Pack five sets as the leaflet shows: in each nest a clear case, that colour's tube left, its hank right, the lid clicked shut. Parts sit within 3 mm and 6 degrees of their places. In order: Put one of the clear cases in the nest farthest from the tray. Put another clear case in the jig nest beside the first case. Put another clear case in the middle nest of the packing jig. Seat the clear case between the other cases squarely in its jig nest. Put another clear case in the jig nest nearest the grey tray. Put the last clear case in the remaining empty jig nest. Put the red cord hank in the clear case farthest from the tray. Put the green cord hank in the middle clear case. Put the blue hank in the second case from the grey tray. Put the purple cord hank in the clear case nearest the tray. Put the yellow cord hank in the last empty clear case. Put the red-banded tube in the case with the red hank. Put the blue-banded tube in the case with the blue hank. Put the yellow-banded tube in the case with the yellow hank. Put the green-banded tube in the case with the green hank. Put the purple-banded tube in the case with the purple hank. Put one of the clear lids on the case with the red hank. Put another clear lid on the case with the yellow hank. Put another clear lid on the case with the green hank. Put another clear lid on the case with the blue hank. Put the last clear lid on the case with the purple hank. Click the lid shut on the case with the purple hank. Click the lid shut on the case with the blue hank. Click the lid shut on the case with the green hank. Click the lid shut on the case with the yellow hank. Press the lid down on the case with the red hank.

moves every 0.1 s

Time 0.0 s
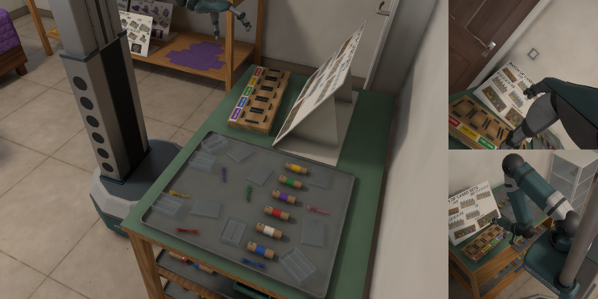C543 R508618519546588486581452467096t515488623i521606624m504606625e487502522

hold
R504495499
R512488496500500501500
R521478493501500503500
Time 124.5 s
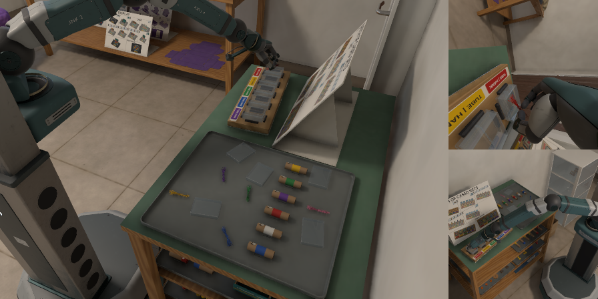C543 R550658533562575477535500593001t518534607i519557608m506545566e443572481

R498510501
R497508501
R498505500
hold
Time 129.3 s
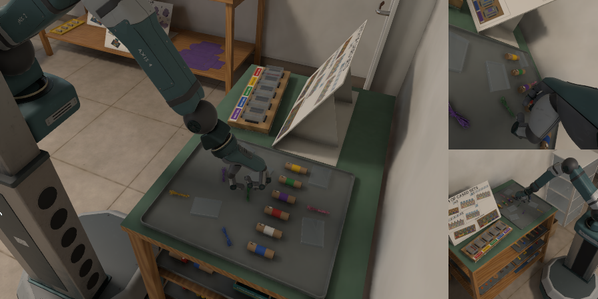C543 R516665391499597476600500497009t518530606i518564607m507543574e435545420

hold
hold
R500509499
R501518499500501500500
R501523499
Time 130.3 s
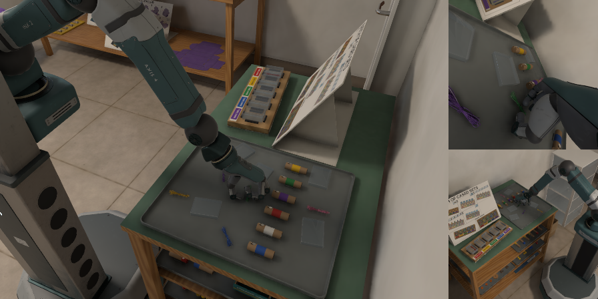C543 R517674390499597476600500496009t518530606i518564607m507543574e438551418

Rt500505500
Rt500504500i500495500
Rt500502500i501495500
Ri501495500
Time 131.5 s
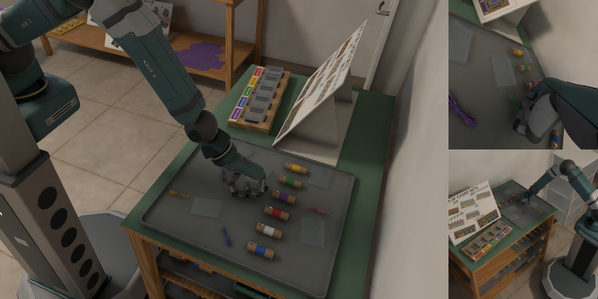C543 R516671390499597476600500496002t518534606i518558607m507544569e437549419

R500480500t500502499i500497499m500500497
R500484500
R500491500
hold
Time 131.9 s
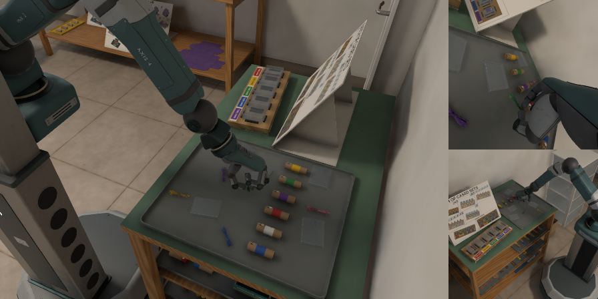C543 R516664390499597476600500496002t518534606i518558608m507544567e434545420

hold
hold
R502492509500498500500
R504484520499495500500
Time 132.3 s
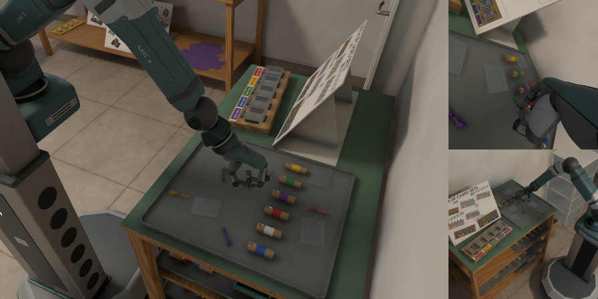C543 R517662392500597476600500498001t518534606i518557608m507544567e434544420

R507478536496489500500
R510478549494484500500
R512481559493480499500
R512485564492479499500
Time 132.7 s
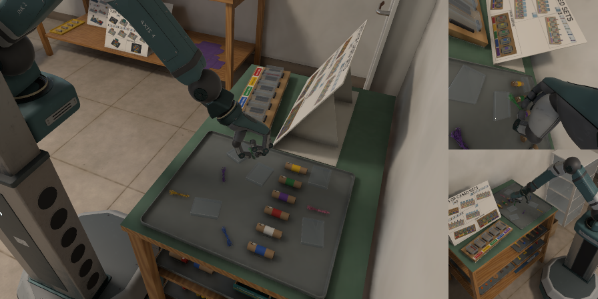C543 R521654412507594468598500521001t518534606i518557608m507544567e432539429

R512488567491477498500t500503499m500501499
R513491567491477498500i501496498m500501498
R513493568490477497500t501504498m500501498
R512496569490477497500t501505498i501495498m500500498
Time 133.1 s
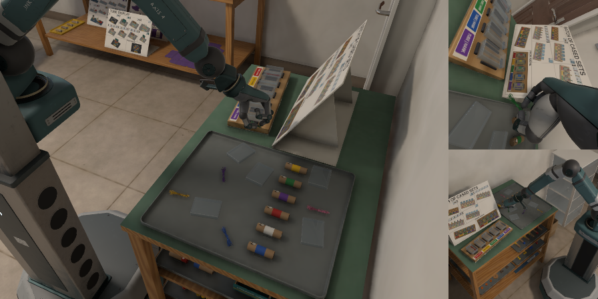C543 R527650438522589460586502552002t518534606i519557608m507545565e431537441

R512497569490477496500t501506497m500500498
R512499568491478495500t500506497
R512500568491478495500t500507497i501494497
R512502568491478495500
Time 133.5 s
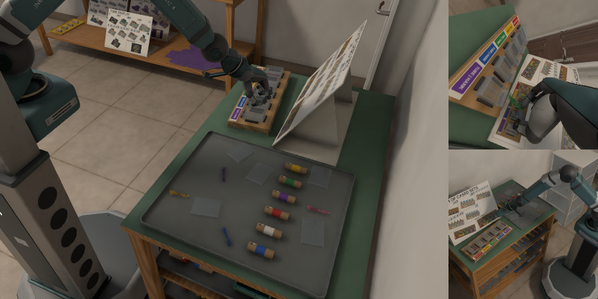C543 R533649465541581458566506575002t518534606i519557608m507545563e433539452

R512504567491479495500
R511506566492481495500
R510508561493483495500
R509509552495486495500
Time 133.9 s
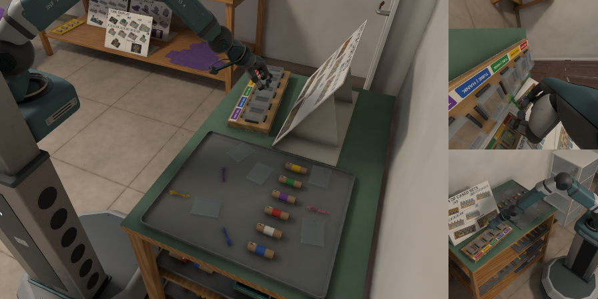C543 R538652490556573462545512589002t518534606i519557608m507545563e436546463

R506508537497491497500
R503506523499495498500
R501503513t501506497
R500502507t500504498i500496498
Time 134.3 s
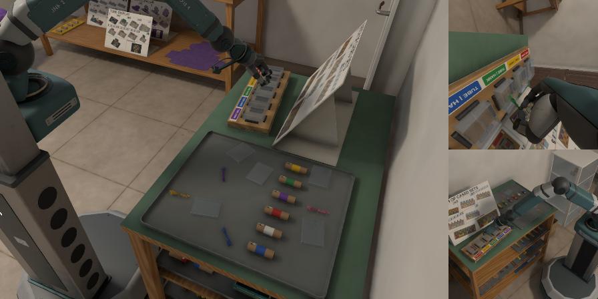C543 R540654498561571464539513591002t518534606i519557608m507545563e438550467

Rt500503499m500500501
R500500502500500500500m500500502
R500500501m500500503
hold
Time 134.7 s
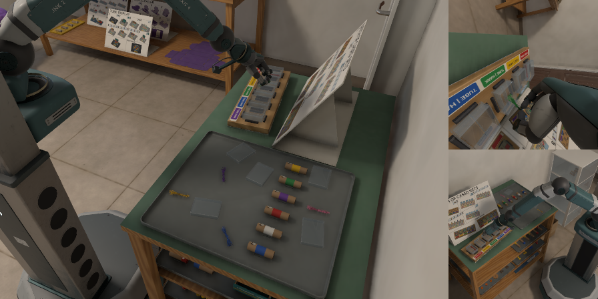C543 R540654499561571464539513591002t518534607i518557608m507545565e438551468

hold
hold
R500501500501502503500
R500503501502503506500
R500507501502504506500
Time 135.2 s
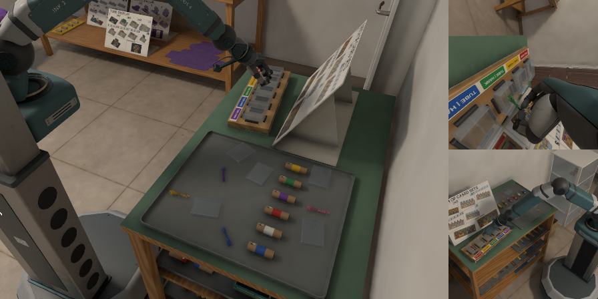C543 R539655499556575464541513590002t518534607i518557608m507545566e438551468

R499510501502503505500
R499511501502502503500
R499511501501501501500
R498510501
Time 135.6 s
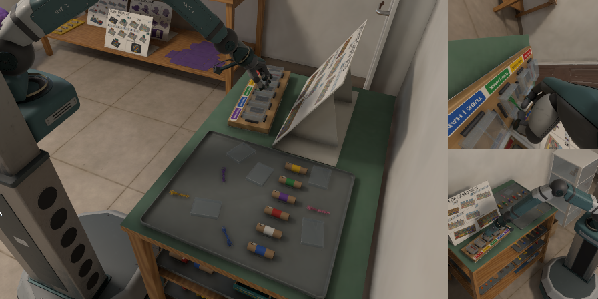C543 R539660499552577464543513589002t518534607i518557608m507545566e440554469

R498508501
R498504501
R499502500
hold
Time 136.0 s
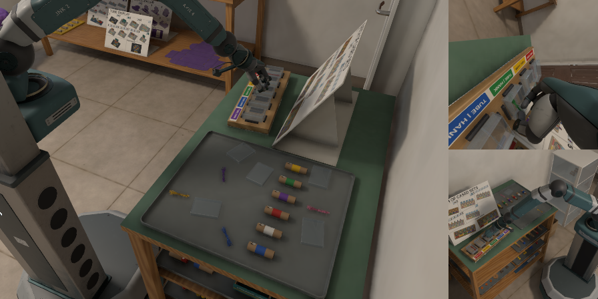C543 R538661500552577464543513590002t517534607i518557608m507545566e440555469

R500500500
hold
hold
R499500499t500503499i500498499
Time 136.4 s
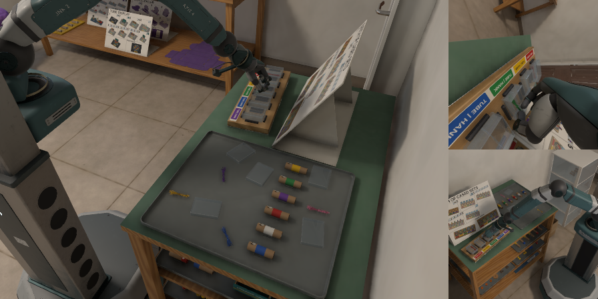C543 R538661500552577464543513590002t517534607i518557608m507545566e440555469

Rt500501500i500499500
R499499499t500499500i500501500
R499499499t500496501i499503500
R499498499t500494501i499506499
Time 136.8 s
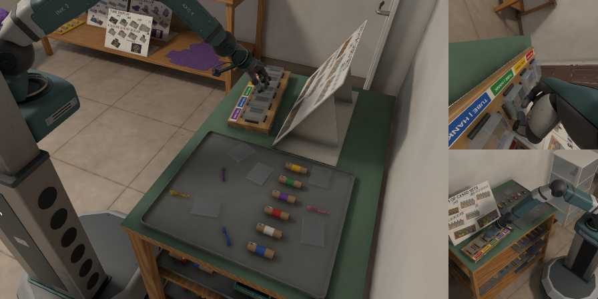C543 R538661499552577464543513589005t517532607i518559608m507545566e440555469

R498490495500501500500i499508500m500500502
R498482488500502500500t500498499m500499505
R495480470502507501500m500499506
R493485452503511502500t500501499i500499500m500499505
